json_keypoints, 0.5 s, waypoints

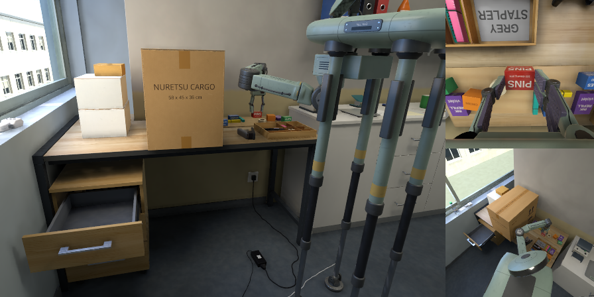R 779 -83 858, 1 0 -100, 32 95 0, 55. Base. Camera -552 1018 1194, 79 -51 -33, -53 -85 2
{"arm": {"points": [778.7, -82.8, 978.1, 767.5, -118.3, 858.0, 791.5, -47.4, 858.2]}, "base": [0.0, 0.0, 0.000]}

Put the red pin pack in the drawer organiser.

{"arm": {"points": [592.3, -167.6, 990.1, 581.7, -200.8, 870.1, 603.5, -134.5, 870.1]}}
